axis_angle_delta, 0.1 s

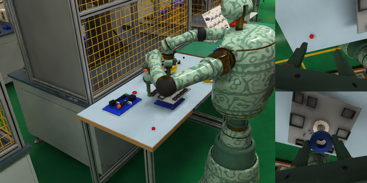R 432 83 195, 1 0 -100, 49 -87 1, 49. L 369 331 211, 1 1 -100, -48 -88 -1, 62. Base. Camera -429 1456 990, 55 -68 -49, -80 -60 -7

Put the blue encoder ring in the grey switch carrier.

right position: 0.0 0.0 -0.2; gripper: 3.9
left position: 0.0 0.0 0.0; gripper: 6.1
base: 0.0 0.0 0.0
